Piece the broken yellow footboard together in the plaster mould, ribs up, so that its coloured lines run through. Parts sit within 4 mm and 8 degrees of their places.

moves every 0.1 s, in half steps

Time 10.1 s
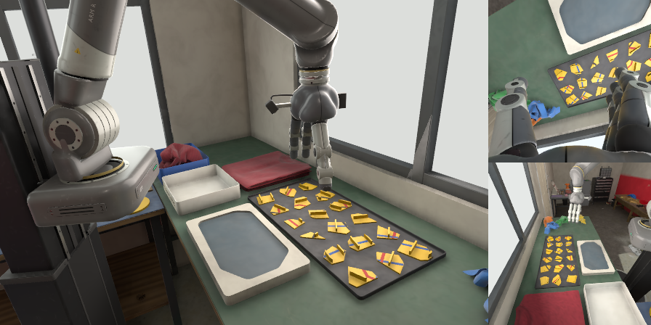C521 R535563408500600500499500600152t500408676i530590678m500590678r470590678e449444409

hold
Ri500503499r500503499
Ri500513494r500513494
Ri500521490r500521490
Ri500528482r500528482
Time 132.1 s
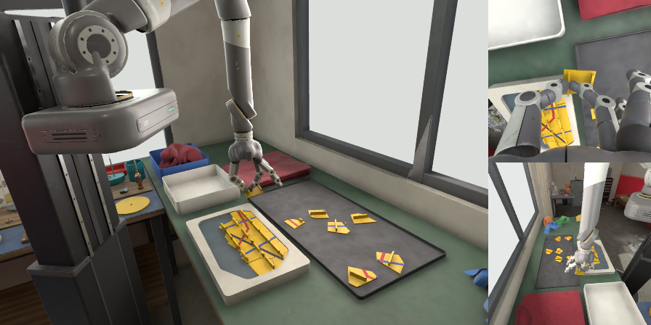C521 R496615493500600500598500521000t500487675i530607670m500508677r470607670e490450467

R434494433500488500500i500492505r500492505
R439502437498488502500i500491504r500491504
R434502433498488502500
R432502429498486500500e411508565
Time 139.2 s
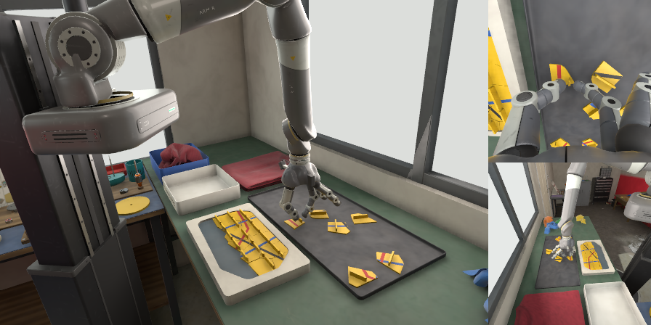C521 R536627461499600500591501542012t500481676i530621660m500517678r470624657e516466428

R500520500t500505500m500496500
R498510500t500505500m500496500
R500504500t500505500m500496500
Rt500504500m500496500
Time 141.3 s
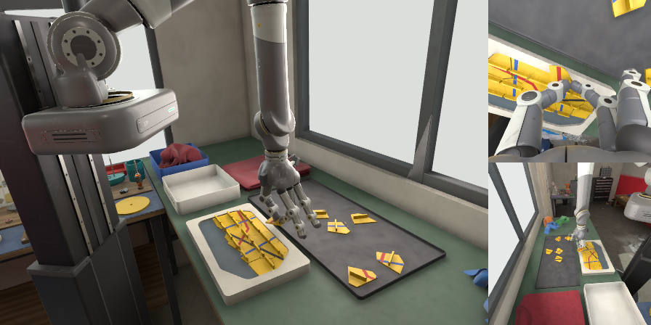C521 R515614437500600500565500424000t500489675i530603673m500510677r470596676e506447435

R455500448500580500500
R453500446500582500500e509500474
R453500446500582500500e510500467
R453500446500580500500e512502457
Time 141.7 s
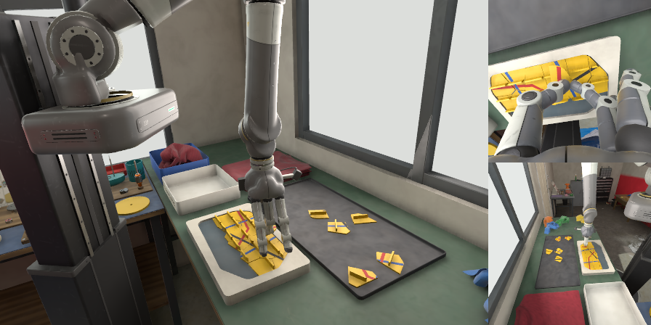C521 R505614426500600500506500400000t500489675i530603673m500510677r470594676e508446430

R453500446500580502500e513504447
R455500446500582500500e515506437
R455500446500582500500e512508429
R453502448500580500500
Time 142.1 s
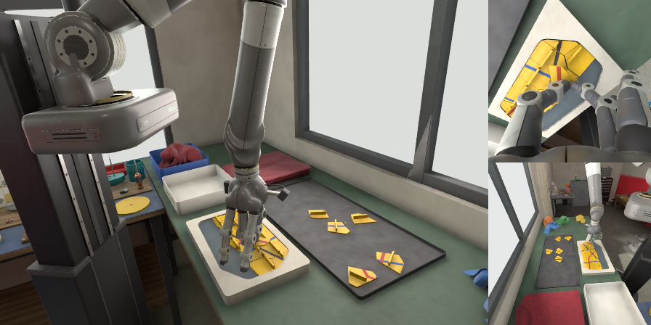C521 R495614413500600500445500416000t500489675i530603673m500510677r470594676e511447416

R455506448500578500500
R457516450500566500500
R462526456500550500500
R477524475500530500500
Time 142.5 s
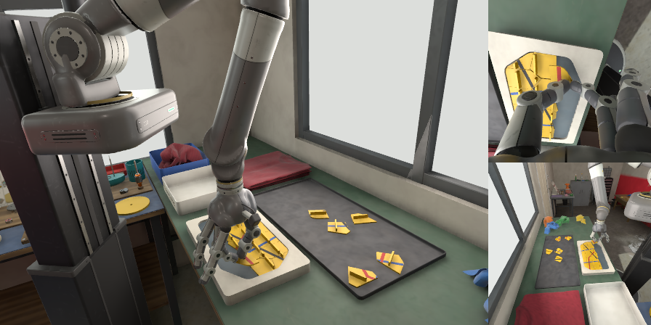C521 R486617404500600500413500450000t500489675i530603673m500510677r470594676e513454396

R492516492500512500500
hold
R500502500500500500500
hold
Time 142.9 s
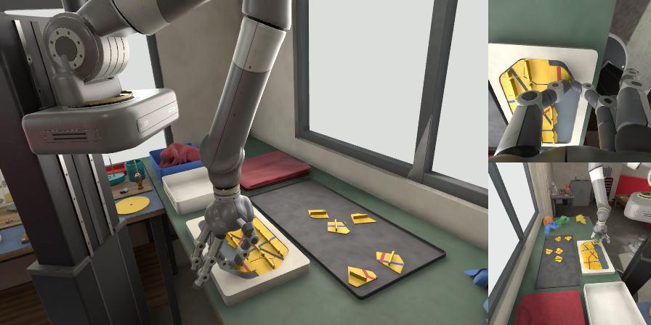C521 R484620402500600500409500459000t500489675i530603673m500510677r470594676e514457393

hold
hold
hold
hold
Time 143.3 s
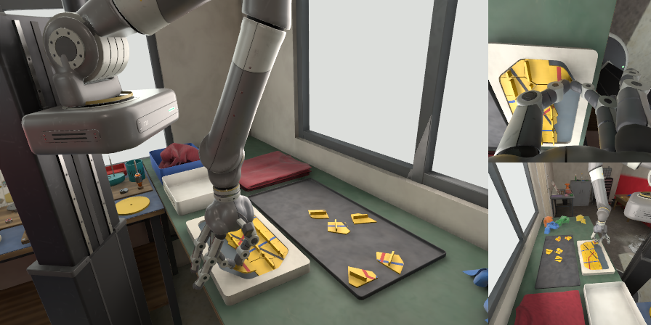C521 R484620402500600500409500459000t500489675i530603673m500510677r470594676e514457393

R504506500
R508514500
R504514500
R500512500e506512504
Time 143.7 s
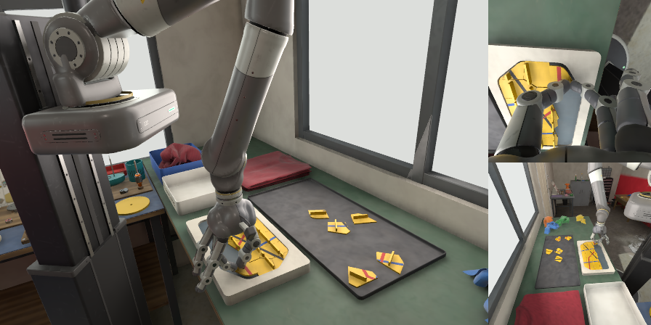C521 R485622402500600500409500459000t500489675i530603673m500510677r470594676e515459393

R500510500e506510506
R500510500
R502506498
R502502496
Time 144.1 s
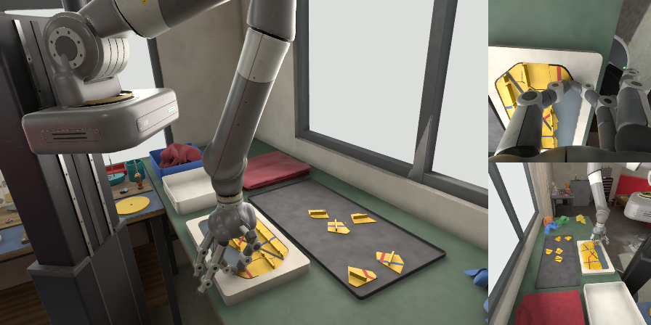C521 R486624401500600500409500459000t500489675i530603673m500510677r470594676e516461393

R502500498
hold
R500502500
hold
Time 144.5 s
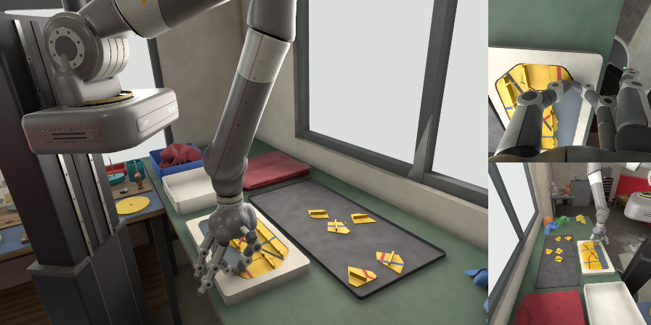C521 R486624401500600500409500459000t500489675i530603673m500510677r470594676e516461393

hold
hold
R500498500t500506497i500502499m500490496
Rt500499500i500501500m500499500
R500498500t500498500m500501500
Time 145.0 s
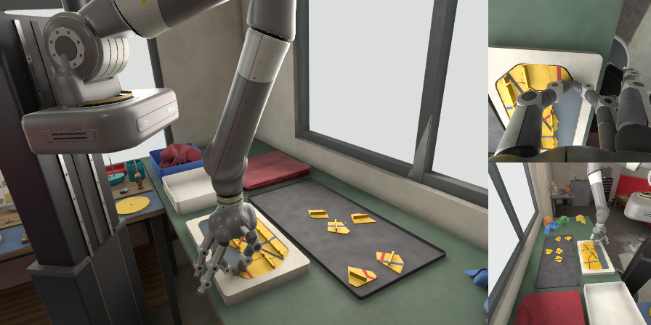C521 R486624401500600500409500459000t500488675i530604673m500511677r470594676e515461393

R500496500t500497500m500503500
Rt500497500i500499500m500504500
R500496500t500491500i500506496m500508500r500509496
R500486500i500513491r500517491
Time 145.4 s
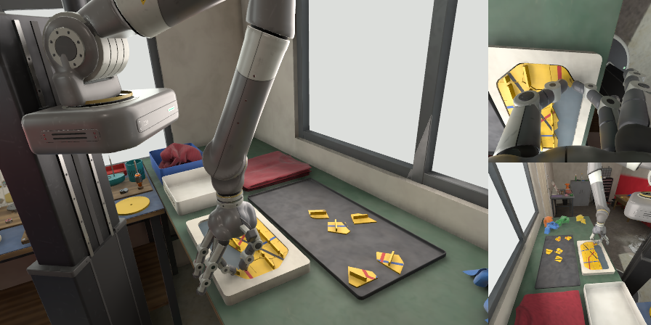C521 R486623401500600500409500459011t500483675i530605672m500517677r470598675e515460393

R502474500i500515490r500520488
R520462501500488500500i500513491r500516490
R548454503500472500500i500510492r500515489
R585468508500454500500i500507494r500511492
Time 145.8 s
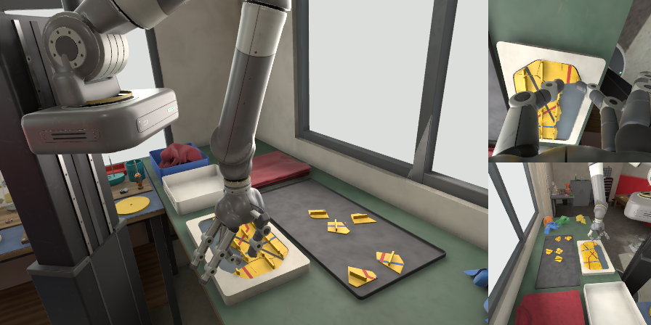C521 R493614402500600500416500446019t500478675i530621661m500520678r470619662e511450396

R615490508500442500500r500507494
R627500507500432502500
R629500509500424502500i500501499
R629498509500422500500i500501499m500500501r500501499
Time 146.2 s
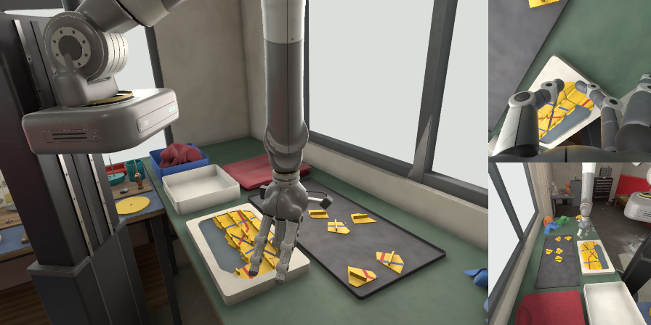C521 R518614403499600500450500414019t500478675i530624658m500520678r470624658e510446404

R627500509500422498500
R627500507500422498500e510528465
R629500507500422500500i500502498e513538451
R629500507500422500500
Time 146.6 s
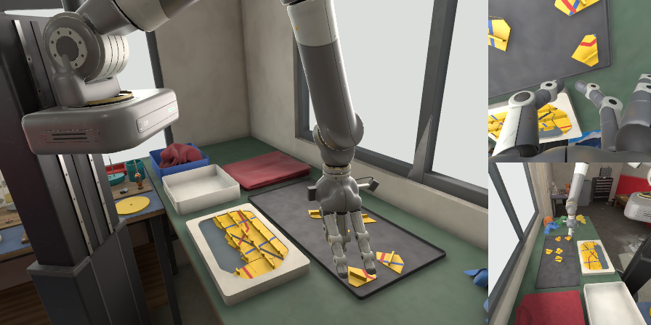C521 R550614405499600500516500401019t500478675i530623658m500520678r470624657e513452398

R627500509502422498500
R623502510502424498500
R619506508500428498500
R596518507500438498500
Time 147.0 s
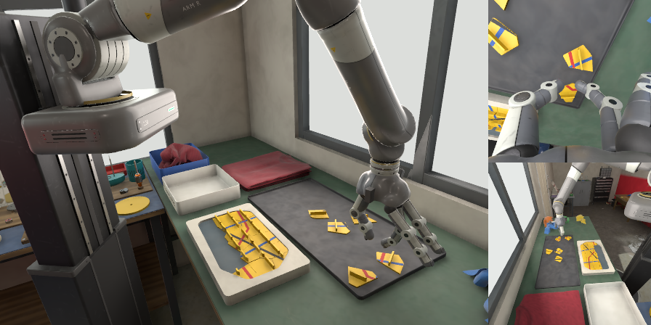C521 R577615407500600500567500426019t500478675i530623659m500520678r470624657e517467390

R570528506500450498500
R538526502500470498500
R514518501500486498500
hold
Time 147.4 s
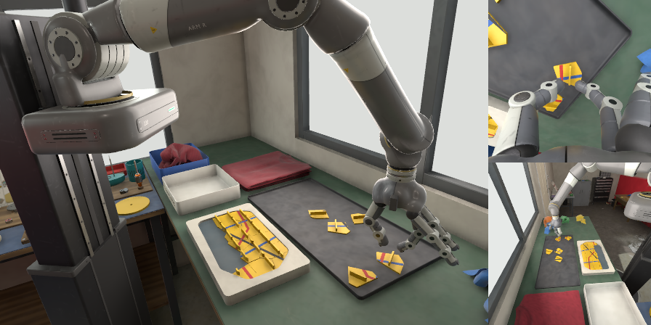C521 R584620408500600500581500441019t500478675i530623659m500520678r470624657e519478390

hold
hold
hold
hold
R500520500t500504501i500502498m500494500
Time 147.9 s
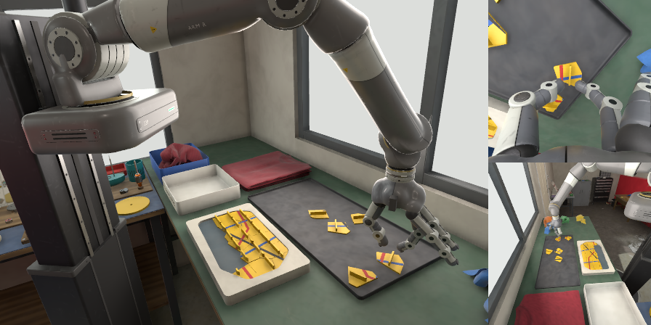C521 R584620408500600500581500441019t500478675i530623659m500520678r470624657e519478390

R500540500
R498542500m500494499
R500530500t500505500m500494500
R500518500t500506500m500494500
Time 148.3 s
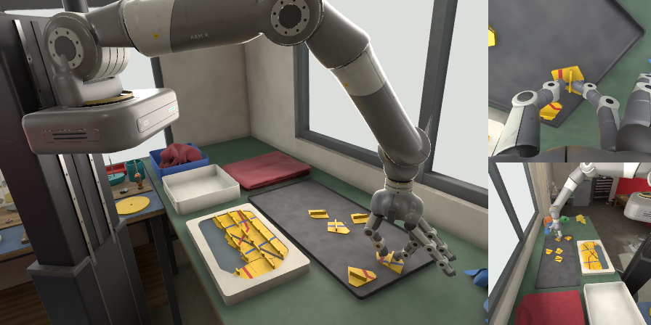C521 R584628408500600500581500441010t500481676i530622660m500515678r470624657e520485391

R500510500t500506500m500495500
Rt500506500m500494500
R500504498t500506500m500499500
R500504498t500504498m500493497
Rt500509495i500499500m500484492r500494505
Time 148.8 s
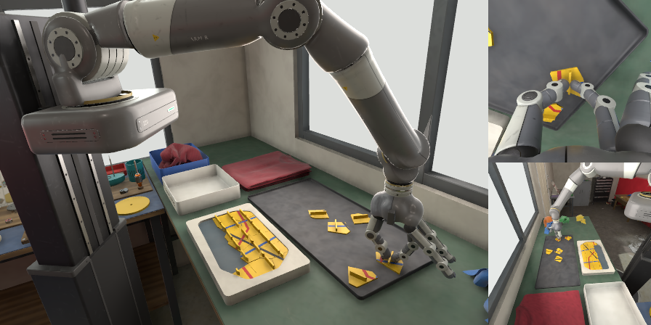C521 R584629408500600500581500441000t500488677i530622660m500511679r470624657e520486391

Rt500514492i500495504m500474486r500493506
R500502498t500516492i500492506m500473485r500493506
R500490500i500493505r500492506
R498474500500502500500i500496503m500474486r500492506
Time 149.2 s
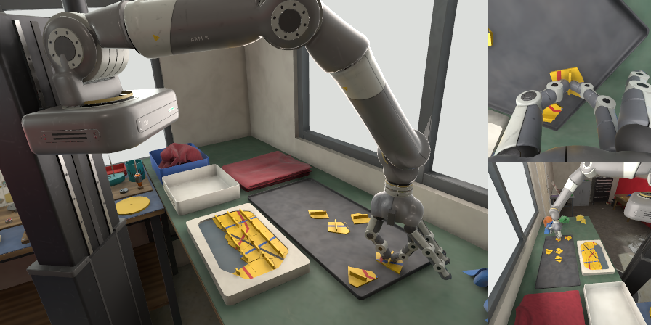C521 R584629408500600500581500441000t500488675i530612667m500509678r470618663e520486391

R488450501500512500500i500499501r500492506e491450486
R470436500500524500500r500492505e487428487
R436440501500538500500i500501499r500492505e482408499
R402458503500550502500r500492505e479404511
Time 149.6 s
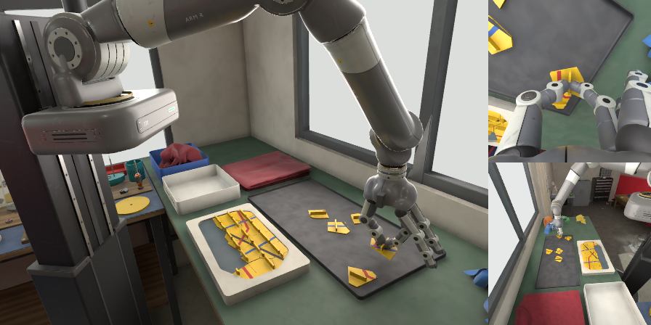C521 R576617408501600500569499428000t500488675i530608670m500509678r470607670e518470390

R384480504500560502500r500492505
R380494502500566502500i500497502
R380500502500568502500i500495503r500497502
R380500504500568500500
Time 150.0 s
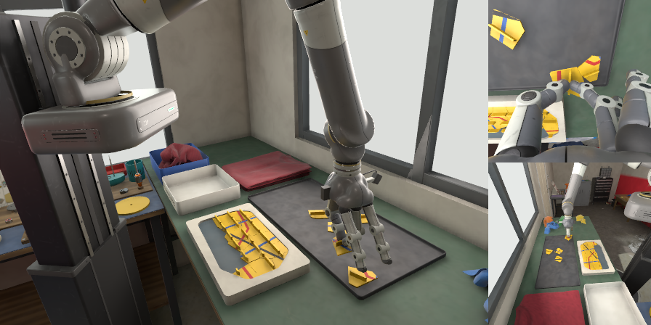C521 R550614409500600500526500404000t500488675i530606671m500509678r470600675e513454398

R378500504500570500500
R378500502500568502500i500498501r500501499
R380500502500566502500
R380500502500568502500
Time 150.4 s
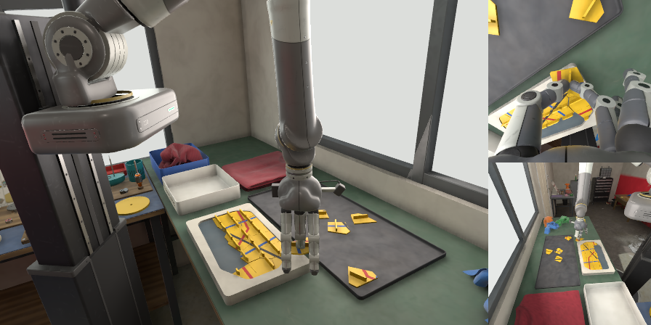C521 R523614409500600500474500404000t500488675i530603673m500509678r470600674e511447409

R380500502500568502500i500498501r500499500
R382500502500568502500r500497501e500502508
R382502502500566502500
R384506504500564502500i500498501r500496501
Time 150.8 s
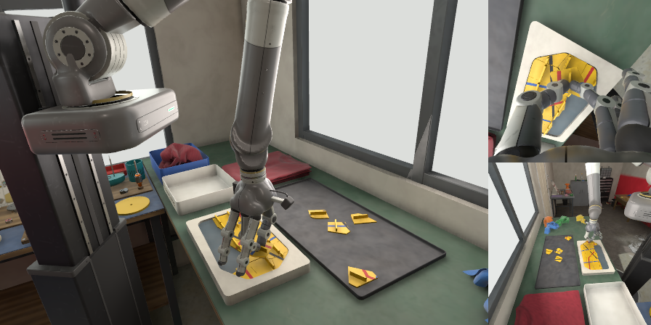C521 R500614410500600500433500426000t500488675i530601674m500509678r470598675e511447410

R404516503500556500500
R430526502500542500500e523556449
R462524502500524502500e515546451
R488516501500510502500e506528470
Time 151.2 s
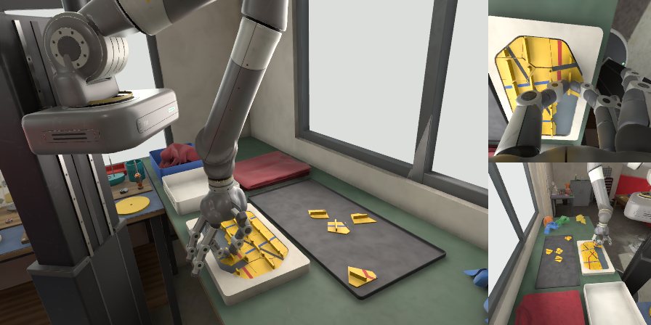C521 R481619411500600500409500458000t500488675i530600675m500509678r470595676e515457401

R498508500e503512486
R500502500500500500500e500506496
Re500500500
hold
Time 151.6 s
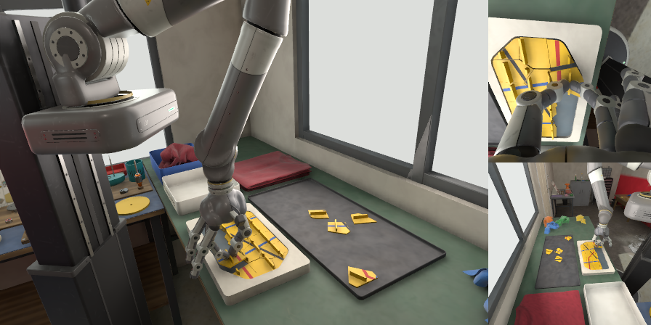C521 R480620410500600500409499459000t500488675i530600675m500509678r470595676e516459399

hold
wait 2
R502510500
R506518500
R504518500500502498500
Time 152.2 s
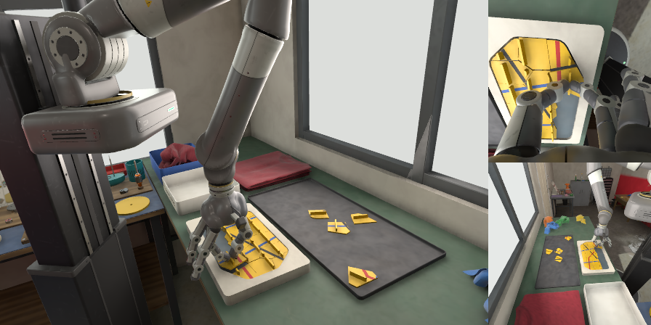C521 R481622410499600500409499459000t500488675i530600675m500509678r470595676e516461399

R502512500
R500510500500500500500
R500508500
R500506500
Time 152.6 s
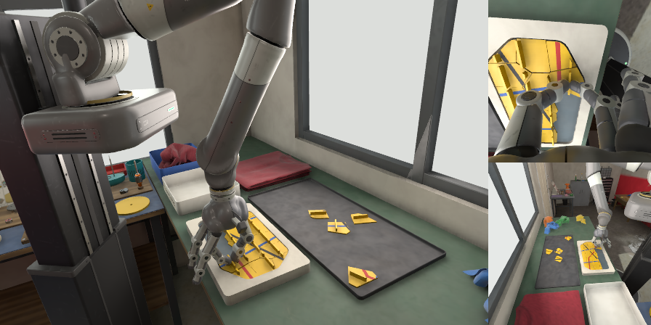C521 R481624410500600500409500459000t500488675i530600675m500509678r470595676e517464399

R498504498
R498502498
hold
hold
Rt500508497m500486494
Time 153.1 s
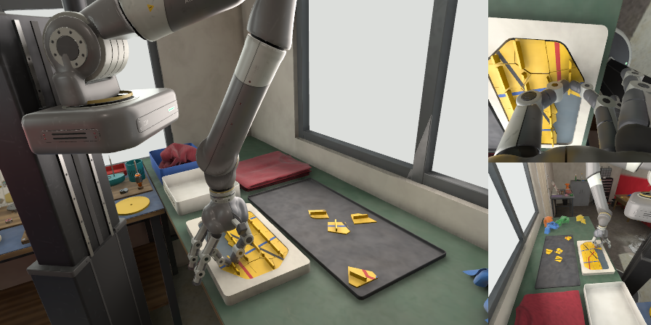C521 R481625410500600500409500459000t500488675i530600675m500509678r470595676e517465398

R500498500t500499500m500499500
Rt500498500m500501500
R500498500t500497500m500503500
R500496500t500497499m500503499
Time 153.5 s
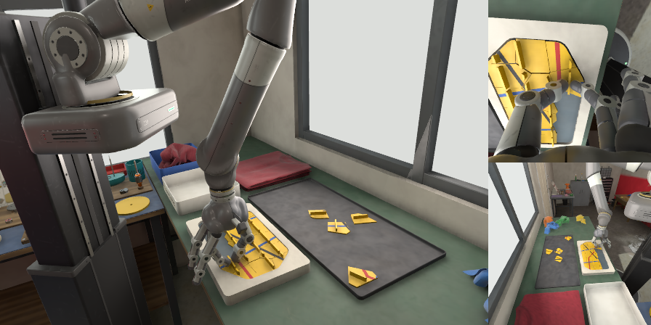C521 R481624410500600500409500459003t500485676i530600675m500511678r470595676e517464398

R500494500t500492500i500507496m500509500r500508496
R500486500i500514491m500509500r500516492
R502476500i500515490r500522487
R520460497500498500500i500514490r500519488e481444511
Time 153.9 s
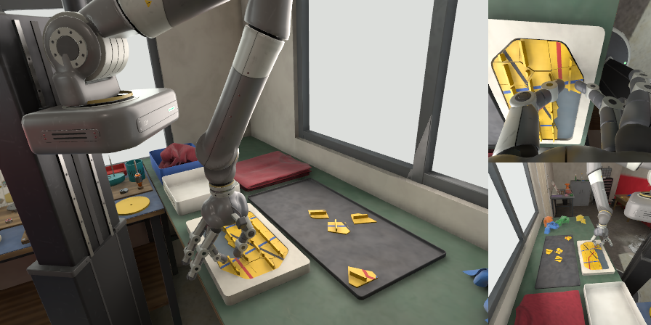C521 R481621410500600500409500459017t500479676i530611668m500519678r470609669e516460398

R544450492500494500500i500513490r500514490e469424516
R577466484500490500500t500499500i500510492r500509493e471434514
R603488479500488500500e481460513
R617498476500484500500r500502498e491478513
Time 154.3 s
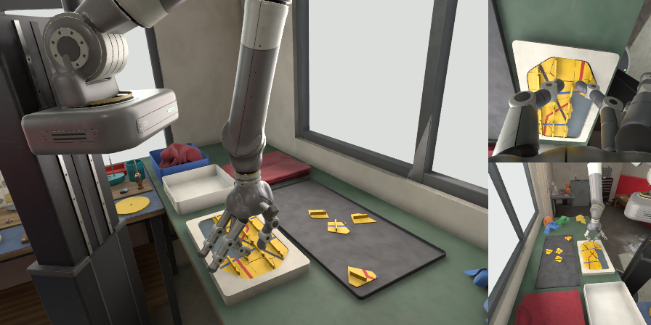C521 R500614407500600500412500452020t500478676i530623658m500521678r470623659e510447401

R619500476500484500500r500502498e497490510
R617500476500484500500i500501499
R615500478500482500500r500503497
R615500478500482500500
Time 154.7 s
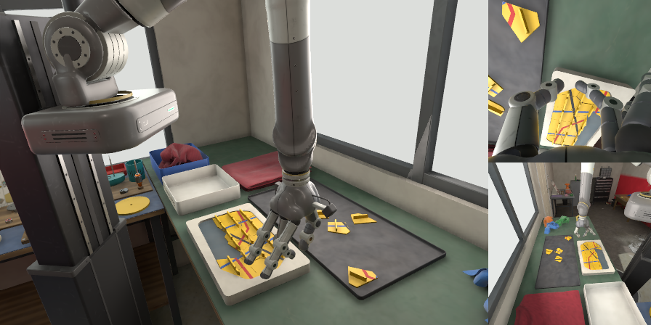C521 R523614402500600500419500442020t500477676i530624657m500521678r470622659e511447403

R615500476500484500500
R615502476500484498500e513528487
R613506478500484498500e515536483
R591520481500488500500r500504496
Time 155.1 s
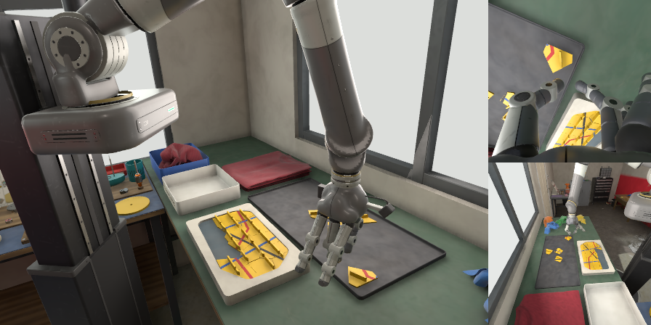C521 R549615397499600500427500432020t500477676i530625657m500521678r470622659e514453401

R565530487500490498500
R534526494500494498500
R510514497500498498500
R500506500
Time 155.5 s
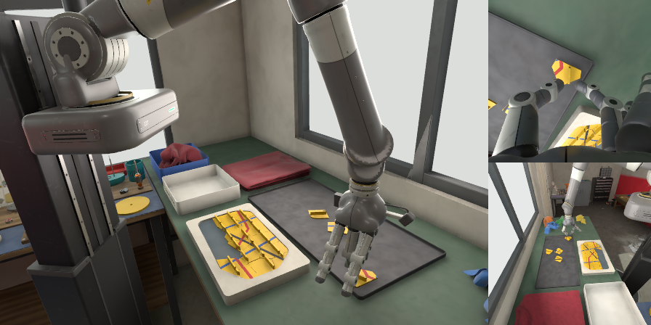C521 R558620395499600500430500428020t500477676i530625657m500521678r470622659e517461400

hold
hold
hold
hold
R500520498t500505500m500495500r500503498
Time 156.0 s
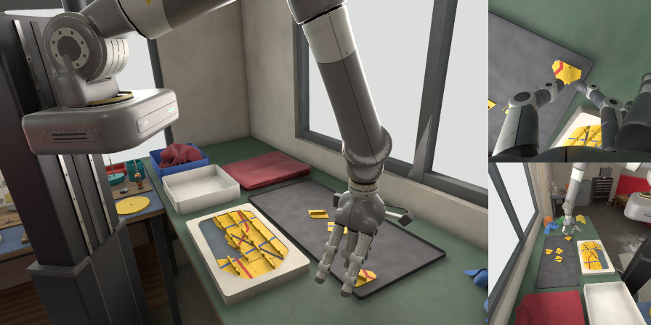C521 R558621395500600500430500428020t500477676i530625657m500521678r470622659e517461400

R500538498
R500540498m500495500
R500530500t500505500m500495500
R498520500t500505500m500495500
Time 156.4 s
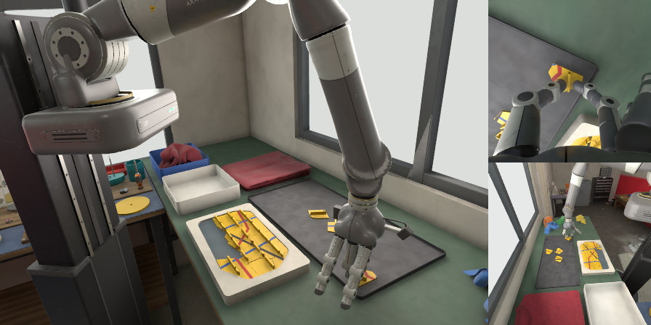C521 R558629395500600500430500428008t500483676i530625657m500515678r470624657e519468400

R500512500m500495500
Rt500505500m500495500
Rt500504500m500495500
Rt500499500m500499499
Rt500505497i500497502m500490495r500497502
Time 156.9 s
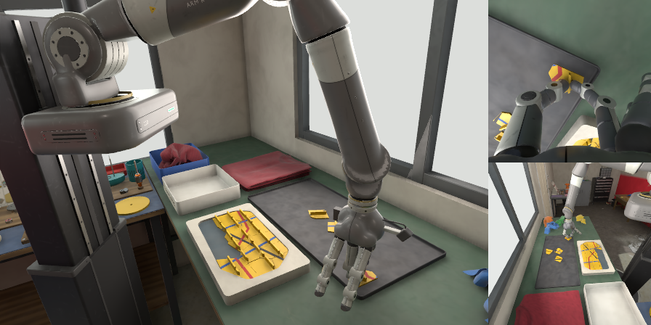C521 R558629395500600500430500428001t500487676i530625657m500511679r470625657e519469400

Rt500511494i500493506m500481490r500493506
R498500500t500516493i500493506m500475487r500493506
R498490500t500515493i500492506r500492506
R498474500i500492506r500492506
